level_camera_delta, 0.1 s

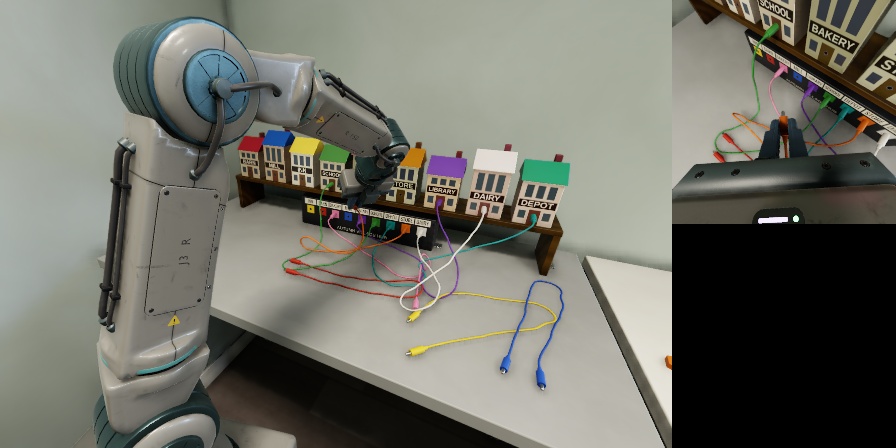R 48 271 692, -19 76 62, 96 0 29, 10. Base. Camera 430, 0 43 90, 100 -1 0

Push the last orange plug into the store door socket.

R526497505500519500490 B500500500
